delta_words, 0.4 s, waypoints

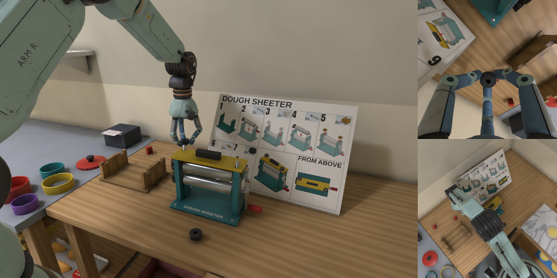R -86 323 758, 0 100 0, -99 -1 17, 25, tips 0 -20 146, 19 11 146, -17 10 146. Base. Camera 448, -1 39 92, 100 2 0

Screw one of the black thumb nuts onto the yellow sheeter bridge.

R right 4 up 48 near 65 tipnear 1 ccw 16 close 15t500509497i489494495m510494495
